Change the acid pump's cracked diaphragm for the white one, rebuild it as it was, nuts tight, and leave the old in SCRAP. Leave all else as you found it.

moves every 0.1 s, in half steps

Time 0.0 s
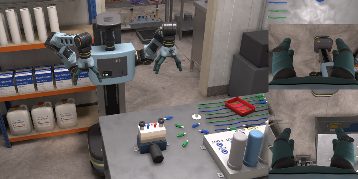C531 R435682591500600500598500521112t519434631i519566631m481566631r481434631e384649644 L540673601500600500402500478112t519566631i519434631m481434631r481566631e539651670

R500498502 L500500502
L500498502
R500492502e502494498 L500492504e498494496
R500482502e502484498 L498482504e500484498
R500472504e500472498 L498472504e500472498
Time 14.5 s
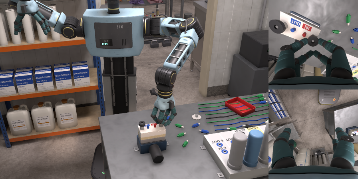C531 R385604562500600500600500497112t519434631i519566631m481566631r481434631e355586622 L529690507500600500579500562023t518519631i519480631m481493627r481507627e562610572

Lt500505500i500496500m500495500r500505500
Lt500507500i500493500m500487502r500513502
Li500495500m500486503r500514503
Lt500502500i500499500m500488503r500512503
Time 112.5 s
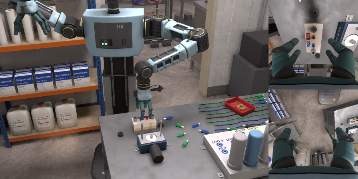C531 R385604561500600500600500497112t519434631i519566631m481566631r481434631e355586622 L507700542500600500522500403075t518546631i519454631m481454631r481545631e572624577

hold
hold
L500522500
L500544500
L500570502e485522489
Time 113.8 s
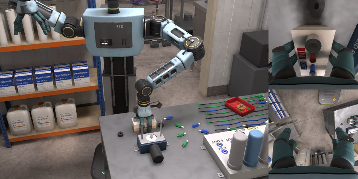C531 R385604561500600500600500497112t519434631i519566631m481566631r481434631e355586622 L507723542500600500522500403067t518542631i519458631m481459631r481541631e568633574

Lt500494500i500507500m500506500r500494500
Lt500488500i500512500m500512500r500488500
Lt500488500i500512500m500512500r500488500
Lt500499500i500502500m500502500r500498500
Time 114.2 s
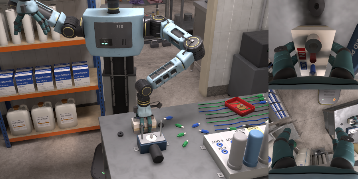C531 R385604561500600500600500497112t519434631i519566631m481566631r481434631e355586622 L507723542500600500522500403054t518535631i519464631m481464631r481535631e568633574

Lt500496499i500509499m500509499r500492499
Lt500491498i500518497m500517497r500484497
Lt500487498i500521496m500521496r500480496
L500500502t500488498
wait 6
L500488502
L500470502
L500436502
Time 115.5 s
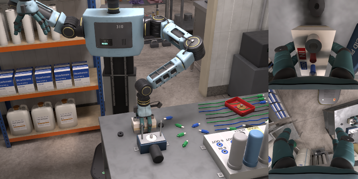C531 R385604561500600500600500497112t519434631i519566631m481566631r481434631e355586622 L507722542500600500522500403052t518534631i519466631m481466631r481534631e568633574

L500408502
L500386502
L500376502
Re502498500 L502374496e513448509
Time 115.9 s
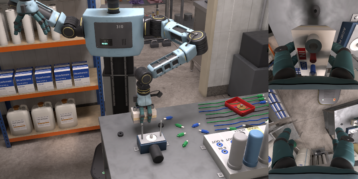C531 R385604561500600500600500497112t519434631i519566631m481566631r481434631e355586622 L507705542500600500522500403052t518534631i519466631m481466631r481534631e571626576

L503378488e506448506
L509392463
L515410435
L520440411
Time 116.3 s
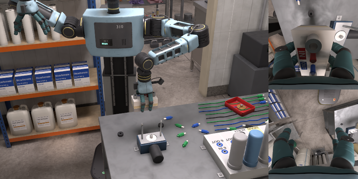C531 R385604561500600500600500497112t519434631i519566631m481566631r481434631e356586622 L508687537500600500522500403052t518534631i519466631m481466631r481534631e572618577

L523468395
L526486388
L526496388
L522502407
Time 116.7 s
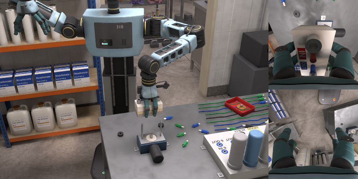C531 R385604561500600500600500497112t519434631i519566631m481566631r481434631e356586622 L513683518500600501522501402052t518534631i519466631m481466631r481534631e565619572

L517508431
L511506461
hold
hold
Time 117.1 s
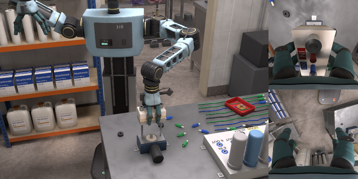C531 R385604561500600500600500497112t519434631i519566631m481566631r481434631e355586622 L515685508500600501522501402052t518534631i519466631m481466631r481534631e561620569

hold
hold
L500496502498500500500
L500502502
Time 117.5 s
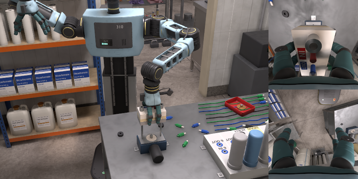C531 R385604561500600500600500497112t519434631i519566631m481566631r481434631e355586622 L515685508500600500522500402052t518534631i519466631m481466631r481534631e561620569

L502510502
L502516502
L502518502
L500514502
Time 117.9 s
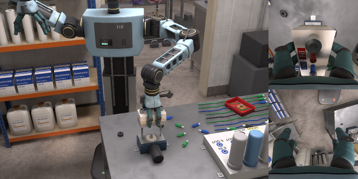C531 R385604561500600500600500497112t519434631i519566631m481566631r481434631e355586622 L515688508500600500522500402052t518534631i519466631m481466631r481534631e561621569

hold
hold
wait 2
L502496504
L502498504
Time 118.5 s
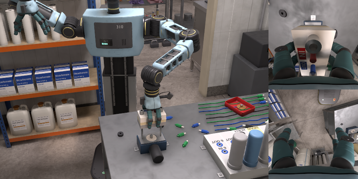C531 R385604561500600500600500497112t519434631i519566631m481566631r481434631e355586622 L515689508500600500522500403052t518534631i519466631m481466631r481534631e560622569

L502512504
L500528502
L500542502
L500550502
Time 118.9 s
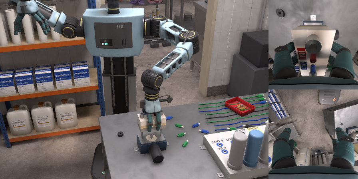C531 R385604561500600500600500497112t519434631i519566631m481566631r481434631e355586622 L515695508500600500522500403052t518534631i519466631m481466631r481534631e560624569

L502546502
L502536502
L500526502
L500520502
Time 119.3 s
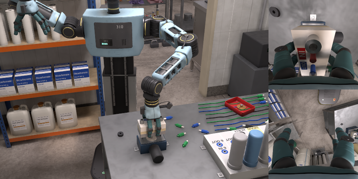C531 R385604561500600500600500497112t519434631i519566631m481566631r481434631e355586622 L515702508500600500522500403052t519534631i519466631m481466631r481534631e559627568

L502526502
L502534502
L500534502e490512497
L500530502t500492499i500515497m500515497r500486498e488508495
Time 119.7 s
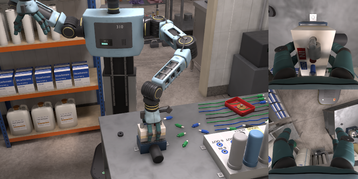C531 R385604561500600500600500497112t519434631i519566631m481566631r481434631e356586622 L515708508500600500522500403052t518534631i519466631m481466631r481534631e558630568

L500518502t500497500i500505500m500505500r500495500
Lt500501500i500499500m500499500r500501500
Lt500503500i500497500m500497500r500503500
Lt500505500i500495500m500495500r500505500
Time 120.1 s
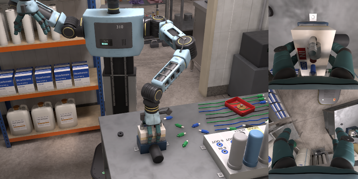C531 R385604561500600500600500497112t519434631i519566631m481566631r481434631e356586622 L515709508500600500522500403057t519537631i519463631m481463631r481537631e557630568

Lt500508500i500492500m500492500r500508500
L502500502i500494500m500494500r500506500
Lt500503500
Li500499500
hold
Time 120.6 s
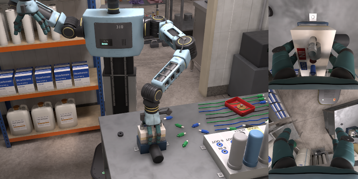C531 R385604561500600500600500497112t519434631i519566631m481566631r481434631e356586622 L515709508500600500522500402070t519543631i519457631m481457631r481543631e557630568

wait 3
L502498504
hold
hold
L502498502
hold
hold
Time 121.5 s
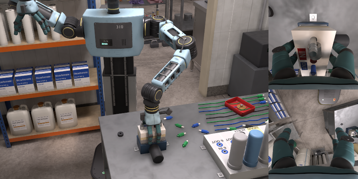C531 R385604561500600500600500497112t519434631i519566631m481566631r481434631e356586622 L515709508500600500522500402070t519543631i519457631m481457631r481543631e557630568

L502474502t500502500i500498500m500498500r500502500
L502446502
L502416502
L502404504500500502500t500494500i500506500m500506500r500494500
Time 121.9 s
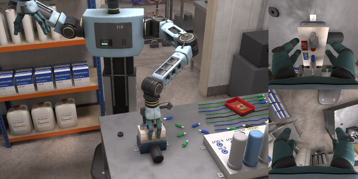C531 R385604561500600500600500497112t519434631i519566631m481566631r481434631e356586622 L515700508500600500522500402073t519545631i519456631m481456631r481544631e559627568

L504414504497498512500t500488500i500511500m500511500r500489500
L508436505492496524500t500488500i500511500m500511500r500489500
L512462503490494533500t500488500i500511500m500511500r500488500
L516478503487494541500t500489500i500512500m500512500r500488500
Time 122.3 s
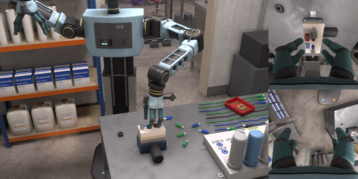C531 R385604561500600500600500497112t519434631i519566631m481566631r481434631e356586622 L516690508486599495525498403046t519530631i519468631m481468631r481532631e566623572

L516488503487492543500t500497499i500505499m500505499r500495499
L518492505487492545500t500493498i500512497m500512497r500488497
L516492505487492545500t500498499i500503499m500503499r500497499
L516492505487494545500t500493499i500509498m500509498r500491498
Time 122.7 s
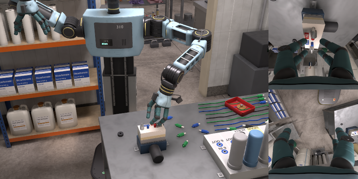C531 R385604561500600500600500497112t519434631i519566631m481566631r481434631e356586622 L518688509462591486530498405031t519524630i519477630m481477630r481523630e577627581

L516492505489494543500t500502501i500498501m500498501r500502501
L518494503489494543500t500497500i500506499m500506499r500494499
L516494503489494543500t500502501i500497501m500497501r500503501
L516494503489494541500i500498501m500498501
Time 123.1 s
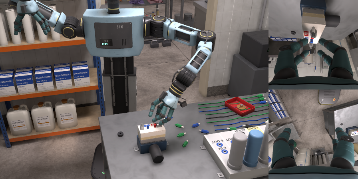C531 R385604561500600500600500497112t519434631i519566631m481566631r481434631e356586622 L520687509441578478533499406028t519523630i519479630m481479630r481521630e583631589

L512496503492494530500
Lr500502501
hold
hold
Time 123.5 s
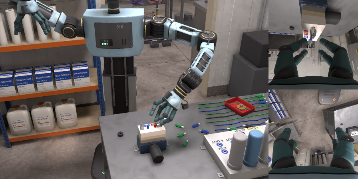C531 R386604561500600500600500497112t519434631i519566631m481566631r481434631e356586622 L521686509434571475535500406031t519524631i519476631m481476631r481524631e586633592

hold
hold
L500514504i500501500m500501500r500499500
L500528504t500496500i500506499m500506499r500494499
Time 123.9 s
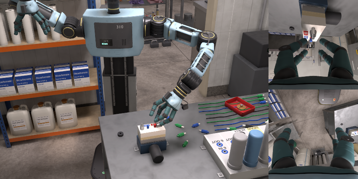C531 R385604561500600500600500497112t519434631i519566631m481566631r481434631e356586622 L521688509434571475535500406031t519524631i519477631m481477631r481524631e586633592

L500534504t500500501i500501500m500500501r500499500
L500528502t500497499i500505499m500505499r500495499
L500518502t500501500i500498500m500498500r500502500
Lm500499500
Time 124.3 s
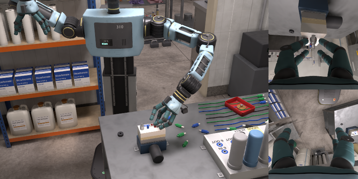C531 R385604561500600500600500497112t519434631i519566631m481566631r481434631e356586622 L521692509434571475535500406026t518522631i519480630m481479631r481521631e585635592

hold
Lt500496501i500503501m500504501r500496501
Lt500496500m500504500r500496500
Lt500495500m500505500r500496500
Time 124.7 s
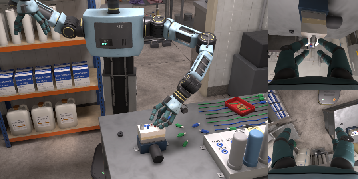C531 R385604562500600500600500497112t519434631i519566631m481566631r481434631e356586622 L521692509434571475535500406023t518519631i519480631m481481631r481519631e585635592

Lt500494500i500505500m500505500r500495500
Lt500495500i500505500m500505500r500495500
Lt500495500i500506500m500505500r500495500
Lt500495500i500506500m500505500r500495500
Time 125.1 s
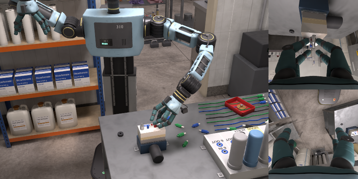C531 R385604562500600500600500497112t519434631i519566631m481566631r481434631e356586622 L521692509434571475535500406015t518513631i519483632m481486631r481514631e585635592

Lt500499500i500501500m500504500r500495500
Lt500497498i500506497m500504498r500496498
Lt500494497i500511495m500508496r500493496
Lt500492496i500515494m500510495r500490495
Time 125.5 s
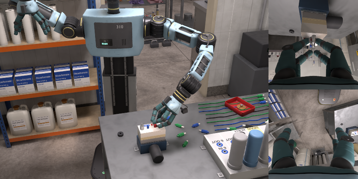C531 R385604561500600500600500497112t519434631i519566631m481566631r481434631e356586622 L521692509434571475535500406012t518512631i519484631m481493629r481508629e585635592

hold
Lt500492497
Lr500495498
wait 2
L502492502
